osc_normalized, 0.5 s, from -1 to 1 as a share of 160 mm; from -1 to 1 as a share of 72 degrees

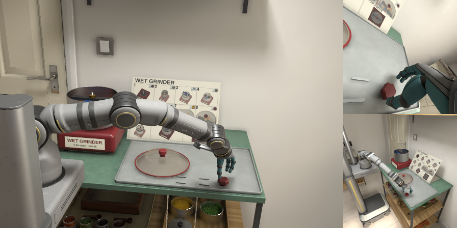R 307 -579 855, 1 0 -100, 81 -59 1, 47, tips 13 9 105, 20 69 105, 6 69 105. Base. Camera -795 -447 1506, 93 6 -37, 8 -100 4

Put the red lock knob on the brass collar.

[0.001, 0.007, -0.132, 0.000, 0.000, 0.000, -0.16, 0.000, 0.000, 0.000, 0.000, 0.000, 0.000, 0.000, 0.000, 0.000, 0.000, 0.000, 0.000]
